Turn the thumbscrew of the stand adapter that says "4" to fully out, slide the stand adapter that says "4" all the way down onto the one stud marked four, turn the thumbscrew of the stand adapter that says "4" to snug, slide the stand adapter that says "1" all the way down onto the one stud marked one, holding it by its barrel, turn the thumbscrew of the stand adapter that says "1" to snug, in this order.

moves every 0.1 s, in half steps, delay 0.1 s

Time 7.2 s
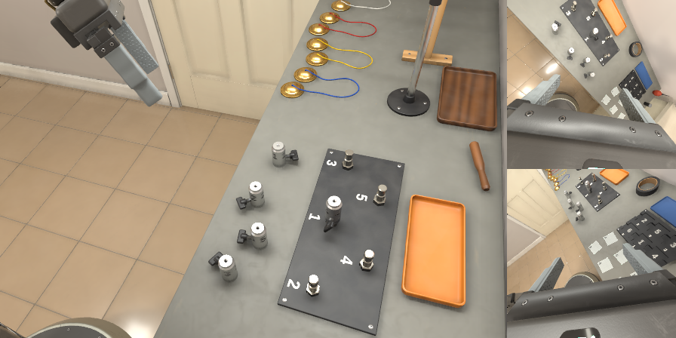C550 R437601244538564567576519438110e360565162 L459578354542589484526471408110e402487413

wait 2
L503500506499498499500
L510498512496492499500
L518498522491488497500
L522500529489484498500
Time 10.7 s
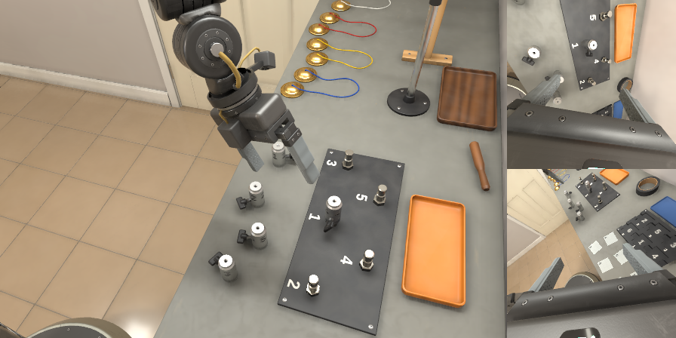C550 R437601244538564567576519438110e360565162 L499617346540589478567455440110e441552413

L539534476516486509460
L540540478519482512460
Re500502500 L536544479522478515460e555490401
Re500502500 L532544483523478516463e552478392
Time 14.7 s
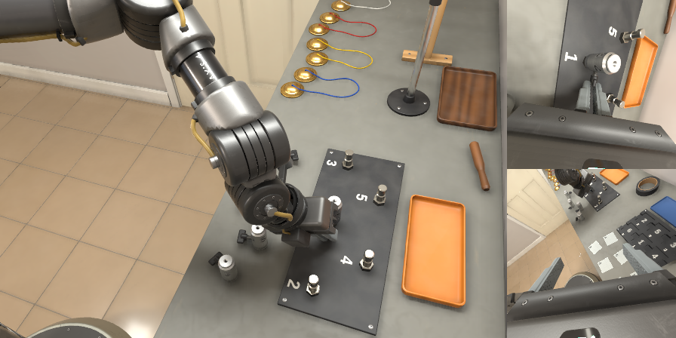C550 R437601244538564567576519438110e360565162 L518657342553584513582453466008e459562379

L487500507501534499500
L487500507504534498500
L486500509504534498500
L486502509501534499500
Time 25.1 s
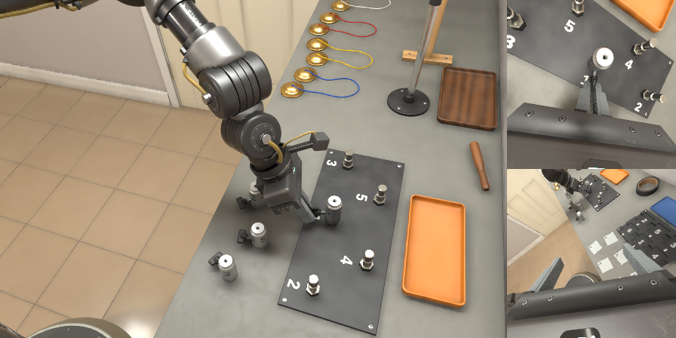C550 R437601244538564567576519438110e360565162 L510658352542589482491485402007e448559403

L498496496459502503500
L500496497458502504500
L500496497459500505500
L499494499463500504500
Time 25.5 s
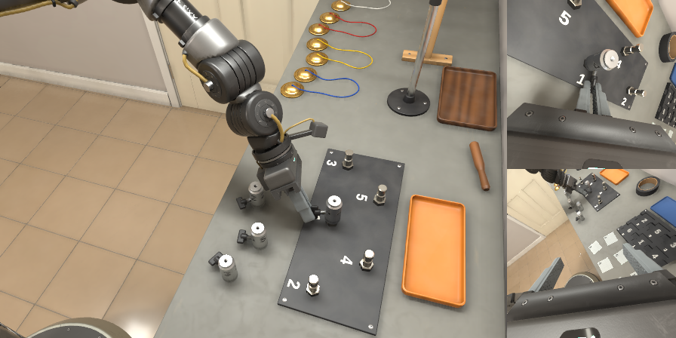C550 R437601244538564567576519438110e360565162 L510657351539581457491457410007e442562411

L490488505476500502500
L483482512492500500525
L486474509513500498500
L496470502530500495500e507468498
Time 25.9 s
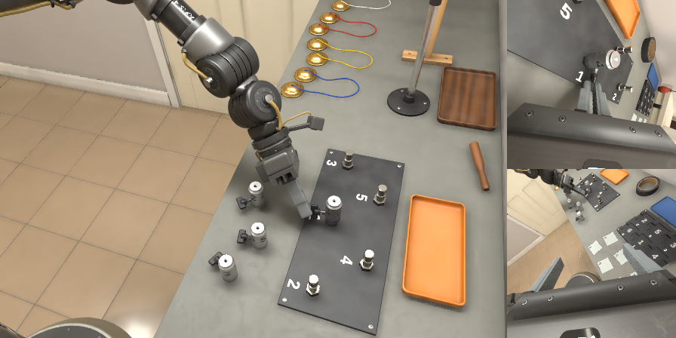C550 R437601244538564567576519438110e360565162 L508655353538573443492442419011e438563415

L507470484538500495500e525468477
L513474471541500497500e534476461
L515486476541500497500e541482451
L511500486541500497500
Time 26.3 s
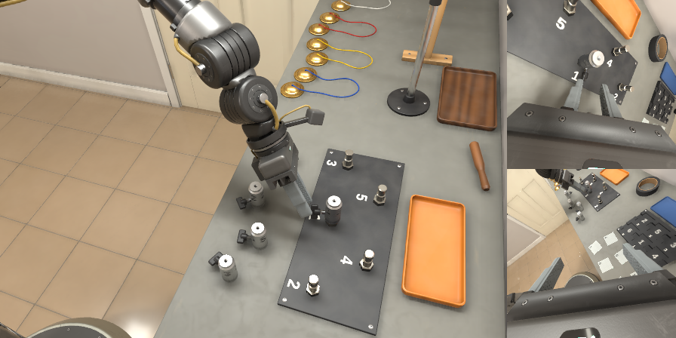C550 R437601244538564567576519438110e360565162 L509649350540583462491463408032e442558412

L507510496541500495500
L503516500539500496500
L502518504530500498500
L502516504521500498500
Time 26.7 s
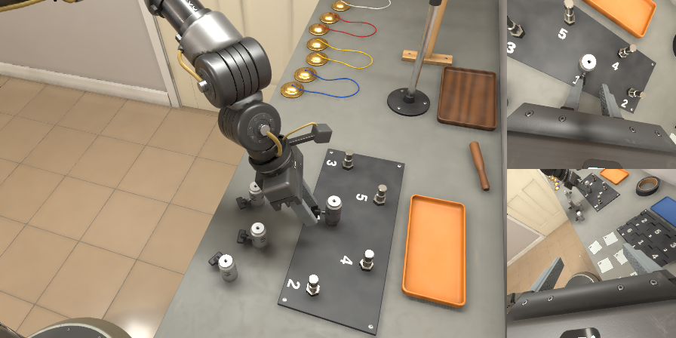C550 R437601244538564567576519438110e360565162 L511651349543590487490490401032e450556401

L502518507
L502518507
L502514504
L501508501
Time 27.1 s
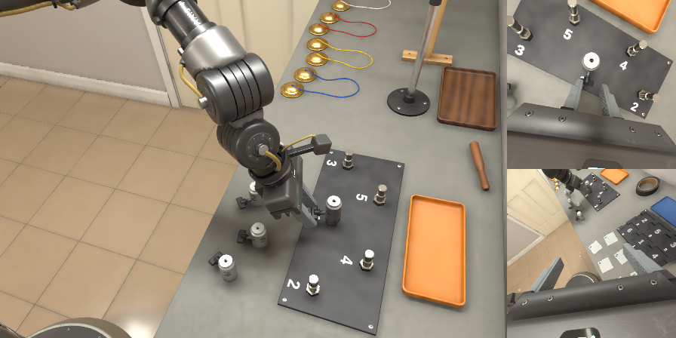C550 R436601244538564567576519438110e360565162 L511653350543590496490500400032e452556397

hold
L500506500
hold
hold
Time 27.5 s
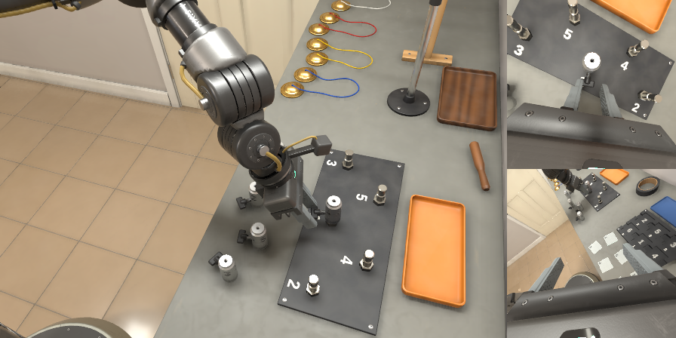C550 R436601244538564567576519438110e360565162 L511654350544590496490500400032e452557397

L503496500
L507488504499500501512
L521490506
L533500509500498500500
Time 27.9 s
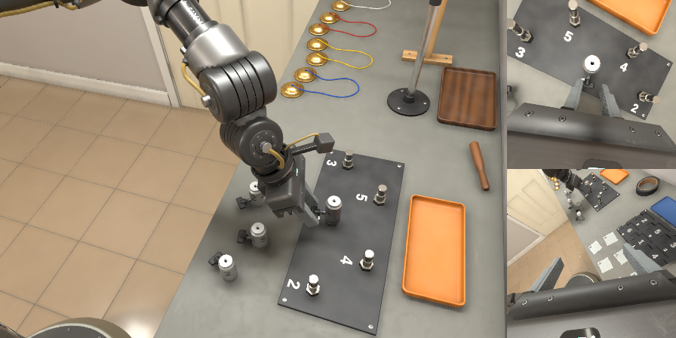C550 R437601244538564567576519438110e360565162 L512652351543590495490500400039e452556397

L541512506500496500500
L541518500500496500500
L534516496500496500500
L523510497
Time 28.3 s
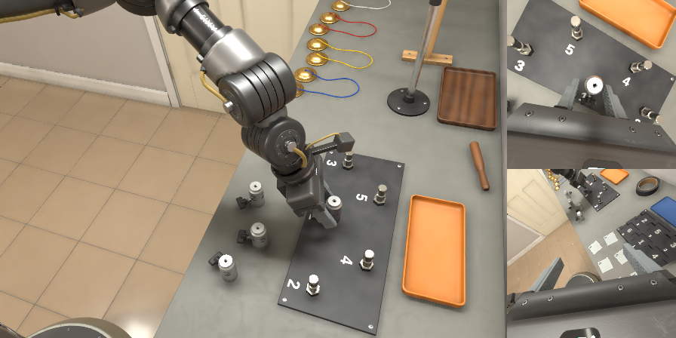C550 R437601244538564567576519438110e360565162 L520655352543590497493500400044e454558393

L511504500
hold
hold
L500500500500500500472
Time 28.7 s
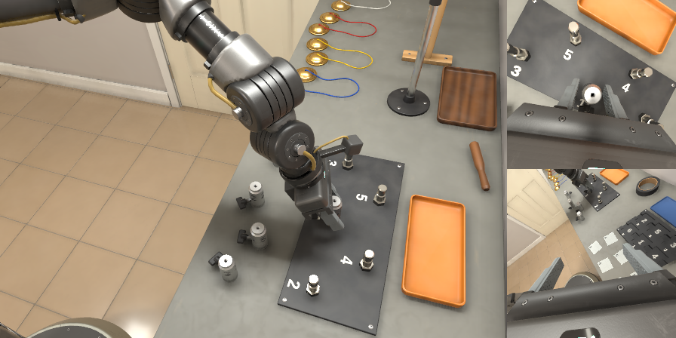C550 R437601244538564567576519438110e360565162 L522656351543590497494500400044e456559390

hold
hold
hold
hold
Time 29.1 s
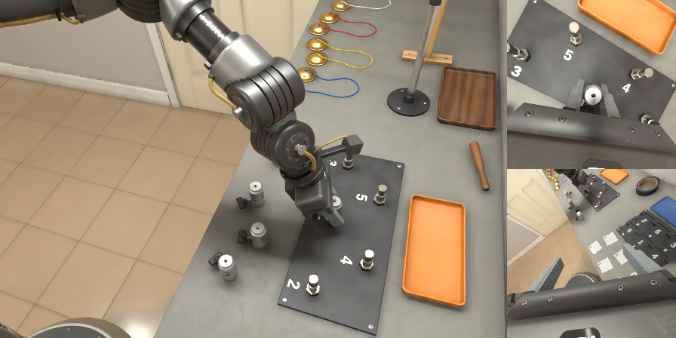C550 R437601244538564567576519438110e360565162 L523656352543590497494500400028e456559390

hold
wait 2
L499482499
L499462499
L499440499e496462516
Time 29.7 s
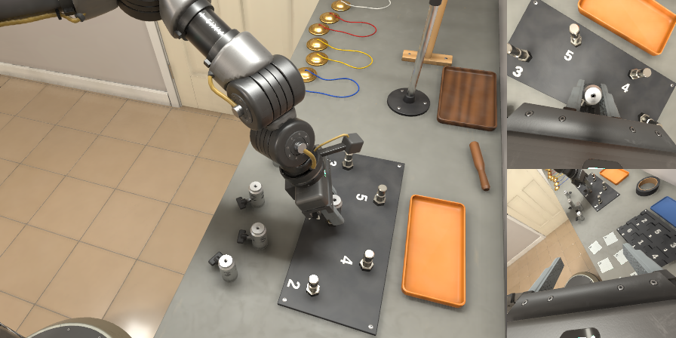C550 R437601244538564567576519438110e360565162 L523654352543590497494500400028e455558390

L500430497500502500500
L508442480499514499500
L516462463500526500500
L523484455500534500500
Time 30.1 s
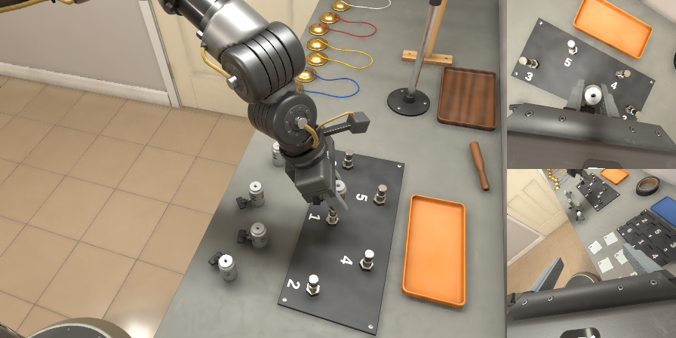C550 R436601244538564567576519438110e360565162 L523642349543590494487499401028e455552393

L523494455500534500500
L519498460500534500500
L516498463500534500500
L514498461499536499500
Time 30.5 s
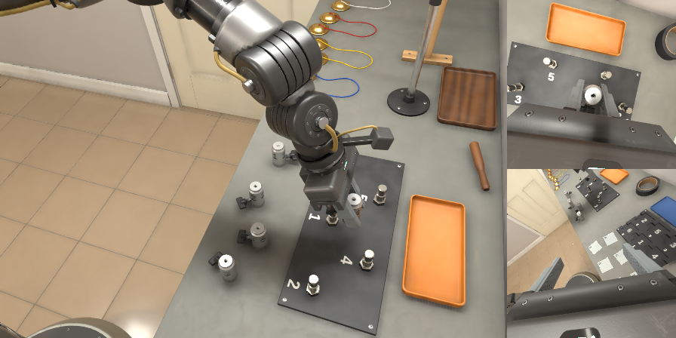C550 R437601244538564567576519438110e360565162 L528641340540590484463500407028e457551388

L517502461499536499500
L516506463500532500500
L515510464500528500500
L513512468500524500500
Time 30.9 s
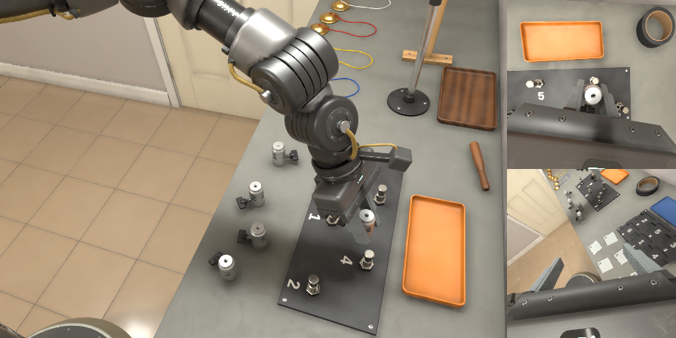C550 R437601244538564567576519438110e360565162 L532642332534590474441499419028e459552381

L511516474500518500500
L505520486501512499500
L503518494
L501510499499502499500
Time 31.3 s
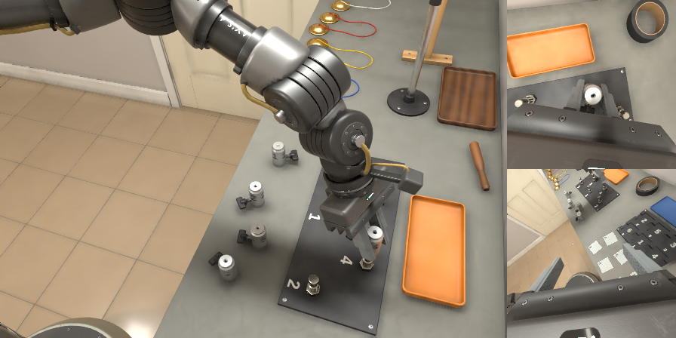C550 R437601244538564567576519438110e360565162 L534646327531590470432500427028e461555374

hold
L500498500500500500500
hold
L499498499
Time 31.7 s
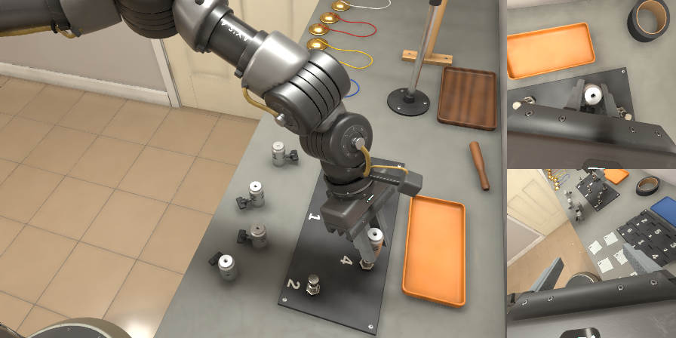C550 R437601244538564567576519438110e360565162 L534646327532590470431500427028e461556374

L499502499
L497506500
L497508500
L499510501
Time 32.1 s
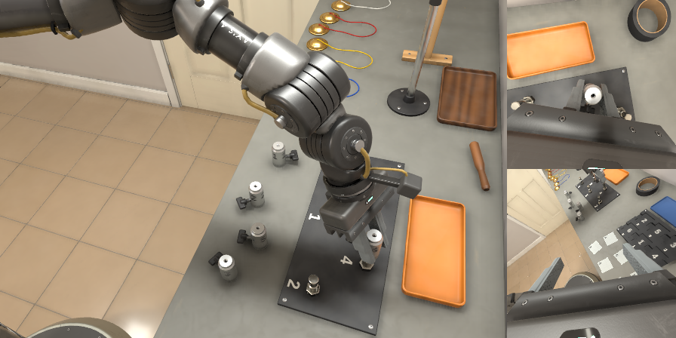C550 R437601244538564567576519438110e360565162 L534647327531590470431500427028e461556374

L500512500
L500516500
L499522499
L499524499
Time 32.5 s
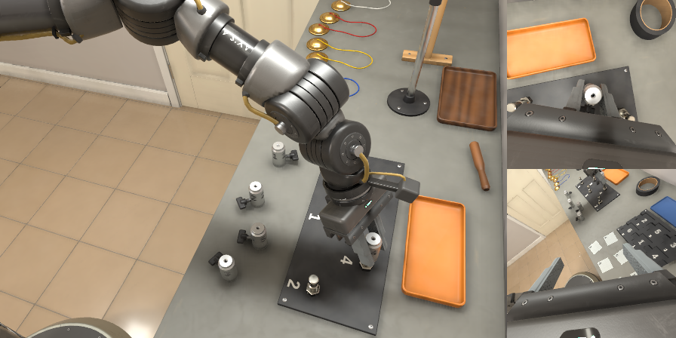C550 R437601244538564567576519438110e360565162 L534650327532590470431500427028e461558373

L499522499
L499520499
L499516499
L499510499
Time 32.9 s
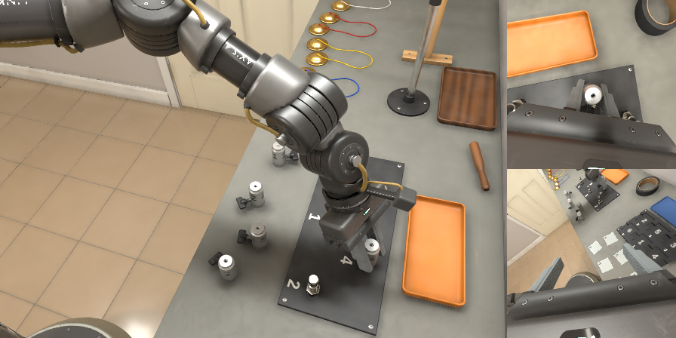C550 R437601244538564567576519438110e360565162 L534655327532590470432500427028e461562372

L499506499
hold
hold
hold
L499502499501500501511
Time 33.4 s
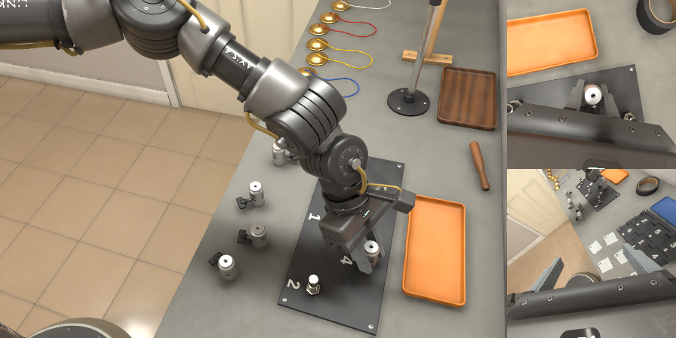C550 R437601244538564567576519438110e360565162 L534656327532590470432500427028e461563371

hold
hold
L500500503
L495492509499500499500
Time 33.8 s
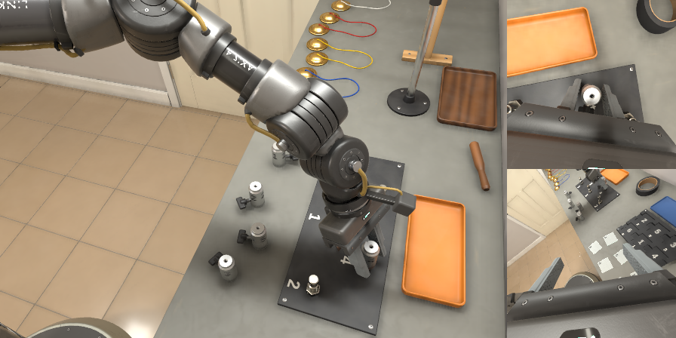C550 R437601244538564567576519438110e360565162 L534656327531590471431500427039e461563370

L484480520
L477474528497500497500
L475476532
L478484535497498497500e486480550
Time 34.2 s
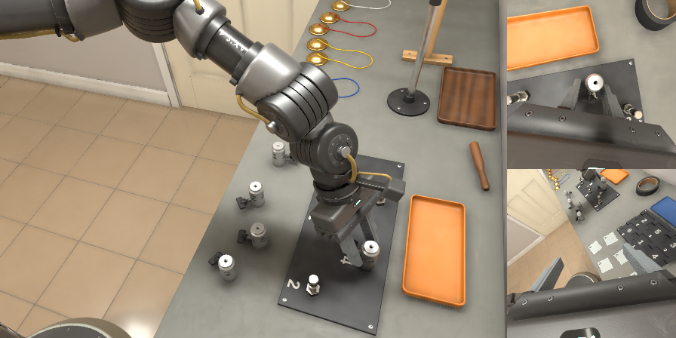C550 R437601244538564567576519438110e360565162 L530653331533590470432500427039e460560378

L483490533
L488502524494500503500
L495514511490500507500
L500522503486500512500
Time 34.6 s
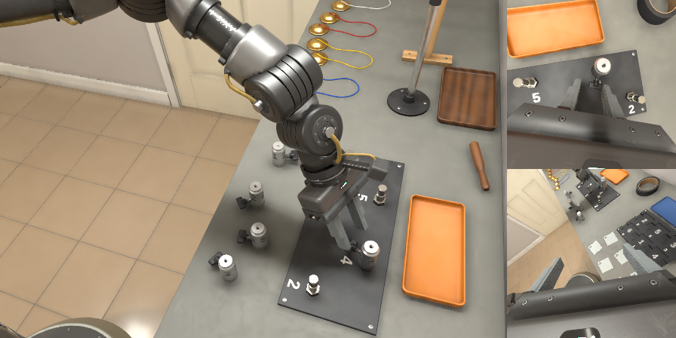C550 R437601244538564567576519438110e360565162 L527652337532589467432497427039e457557386

L500526500483500515500
L496522499488500513500
L490518499493500507500
L487510493500500500470
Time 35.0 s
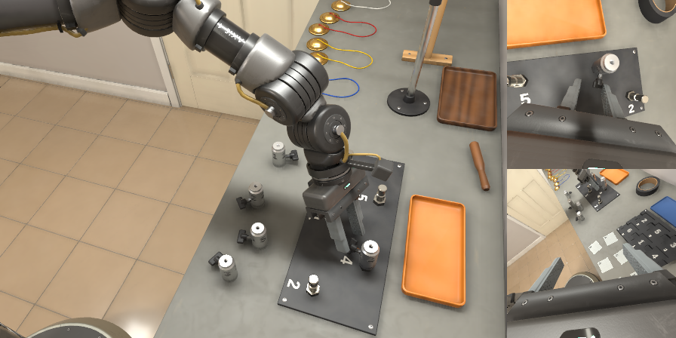C550 R437601244538564567576519438110e360565162 L526656337524588459433484427039e457562385

L487504493505500494500
L491498492514500485500
L497498497522500480500
L501498499528500474500
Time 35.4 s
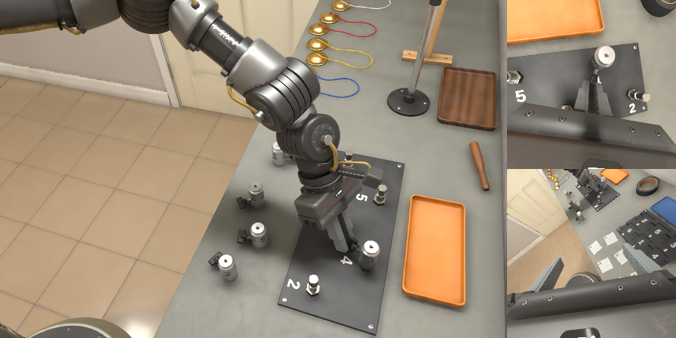C550 R437601244538564567576519438110e360565162 L524657336530588464432493427007e457562386

L501500501529500472500
L503498503529500472500
L503498503529500472500
L503500503530500474500e505510483
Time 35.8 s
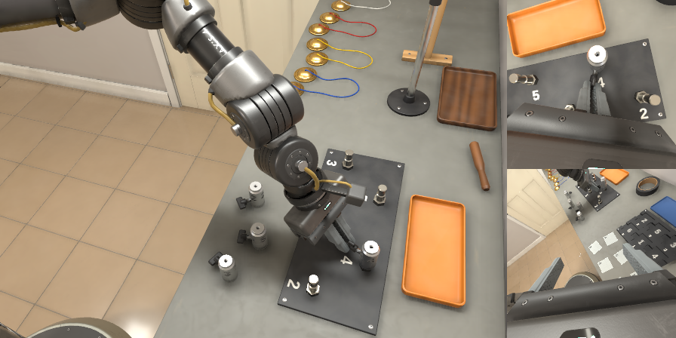C550 R437601244538564567576519438110e360565162 L525657336548586483434522428007e457559385

L501500501530500474500
L501498501529500472500
L503496500529500472500
L494492503523500478500
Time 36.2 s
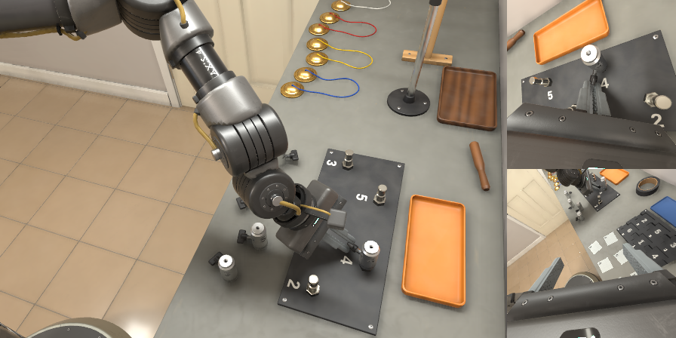C550 R437601244538564567576519438110e360565162 L525657337564577500441549436007e459561381

L482488505
L480480506497500503525
L489472503483500515500
L504468501475500523500
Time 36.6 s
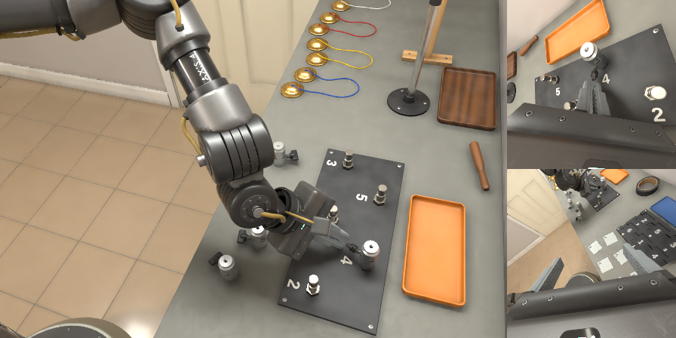C550 R437601244538564567576519438110e360565162 L522654338567574504443555439011e459561380

L524470506471500528500
L531478508471500528500
L523492502471500528500
L511504497471500528500
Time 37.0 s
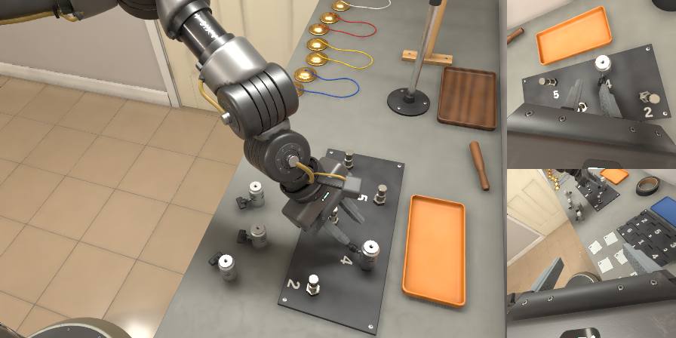C550 R437601244538564567576519438110e360565162 L527649339552585488435530430032e457556387

L504512496471500528500
L501518496472500526500
L497524494474500525500
L494526495477500522500
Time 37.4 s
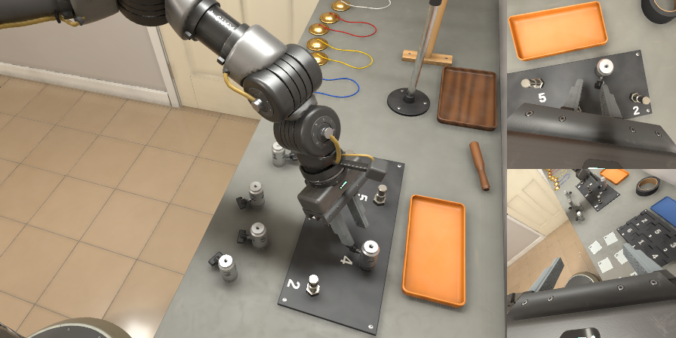C550 R437601244538564567576519438110e360565162 L528651338535589469432501427032e457559387

L494530497481500518500
L493526496486500512500
L489522495
L486514492501500499477
